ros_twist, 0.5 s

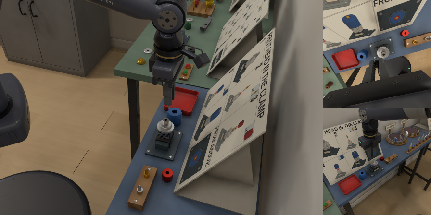R 517 -293 149, 3 -3 -100, -67 -74 0, 13. Camera 231 -827 638, 34 68 -65, 91 -42 3

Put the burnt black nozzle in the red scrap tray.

twist: {linear: {x: 0.134, y: 0.154, z: -0.027}, angular: {x: -0.23, y: -0.25, z: 0.00}}
gripper: {position: 0.000}
